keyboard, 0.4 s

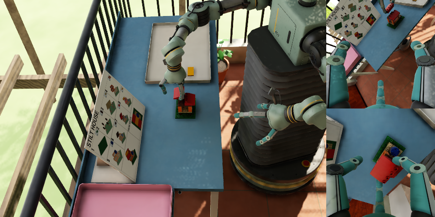R -46 1195 1130, 1 100 1, 100 -1 -5, 75, tips 0 -54 147, 38 18 148, -37 17 148. L 233 1054 821, -68 64 36, 49 2 87, 142, tips 0 82 147, 71 -41 147, -71 -41 147. Base. Camera 1332, -7 76 65, 100 9 0

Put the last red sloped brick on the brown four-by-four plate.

R> d1 f4 s1 x15
